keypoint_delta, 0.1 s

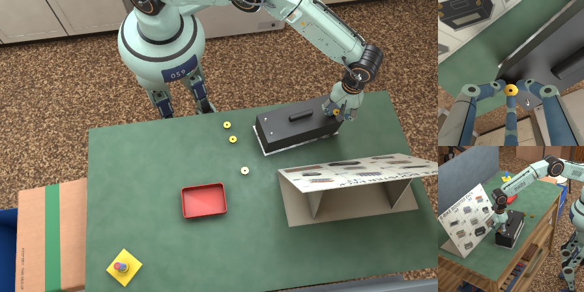R 351 975 531, 1 100 0, -59 0 81, 21, tips 0 -19 146, 16 10 146, -15 10 147. Base. Camera 1097, -3 92 39, 100 3 0

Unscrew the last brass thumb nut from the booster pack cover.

R500499500498501492501501507t500497500i503502500m497502500 B500500500
